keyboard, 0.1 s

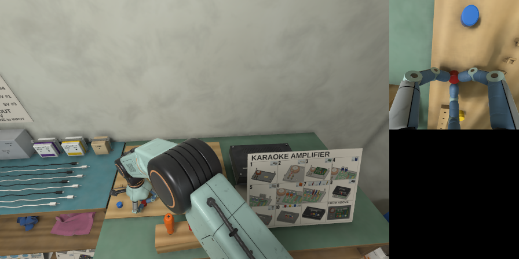R -209 741 390, 1 100 -1, 26 1 97, 18, tips 0 -17 133, 14 9 133, -15 8 133. Base. Camera 762, 0 66 75, 100 0 0

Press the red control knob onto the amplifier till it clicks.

> x17 thumb 0 -1 0
